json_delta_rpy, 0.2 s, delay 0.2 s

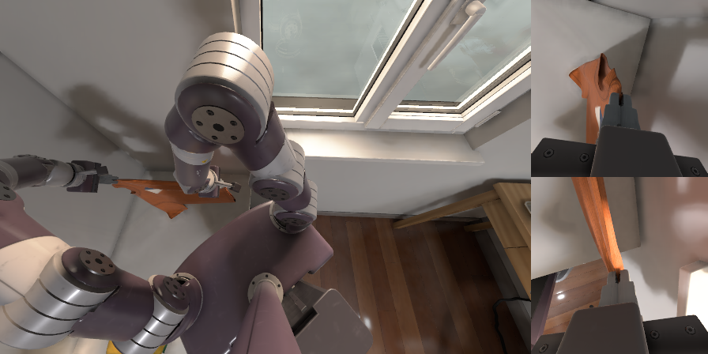R 300 -64 315, 26 -22 -94, 73 -60 34, 4. L 552 237 314, 26 -21 -94, 72 -60 34, 4. Base. Camera -8 -37 896, 35 -27 -89, -61 -79 0

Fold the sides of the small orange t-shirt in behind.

{"right": {"position": {"x": 0.5, "y": -0.2, "z": 22.9}, "rotation": {"roll": -1.3, "pitch": -1.0, "yaw": 0.2}, "grip": 0.00}, "left": {"position": {"x": -0.3, "y": 0.5, "z": 23.1}, "rotation": {"roll": -1.1, "pitch": -1.4, "yaw": 0.1}, "grip": 0.06}}
